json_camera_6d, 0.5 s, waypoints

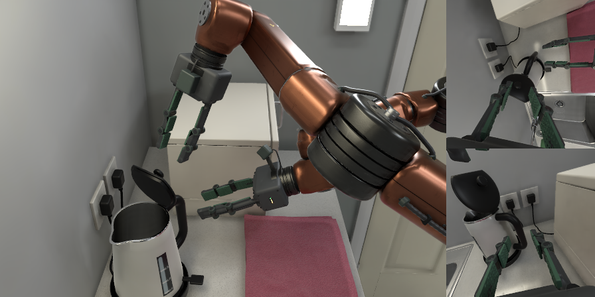R -31 126 965, -91 28 30, 10 -56 82, 50. L -98 -7 843, -37 83 41, 80 51 -32, 44. Camera 811, 0 -84 -55
{"right": {"position": [-0.031, 0.126, 0.965], "rotation": [-0.405, -0.775, -0.485, 0.098, -0.565, 0.819], "gripper": 0.050}, "left": {"position": [-0.098, -0.007, 0.843], "rotation": [0.473, -0.212, 0.855, 0.801, 0.508, -0.317], "gripper": 0.044}}

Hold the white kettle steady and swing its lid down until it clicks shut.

{"right": {"position": [-0.038, 0.127, 0.968], "rotation": [-0.385, -0.776, -0.499, 0.090, -0.570, 0.817], "gripper": 0.050}, "left": {"position": [-0.099, -0.005, 0.846], "rotation": [0.485, -0.204, 0.850, 0.790, 0.519, -0.326], "gripper": 0.044}}
